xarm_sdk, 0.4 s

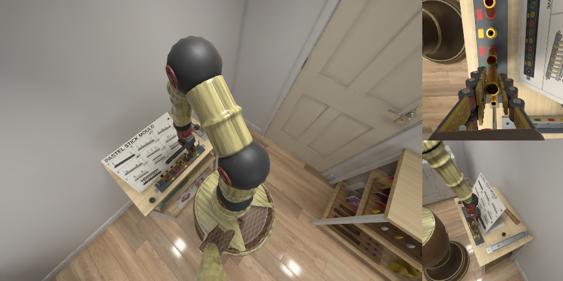R 402 -90 910, -1 0 -100, 100 1 -1, 19. Base. Camera 21 140 1755, 34 -38 -86, -75 -67 0
arm.set_servo_cartesian([402.3, -90.4, 910.4, -179.7, 0.0, 90.5])
arm.set_gripper_position(122)
base.move(0.0, 0.0, 0.0)

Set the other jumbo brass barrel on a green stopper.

arm.set_servo_cartesian([402.6, -91.3, 907.6, -179.7, -0.7, 90.5])
arm.set_gripper_position(0)
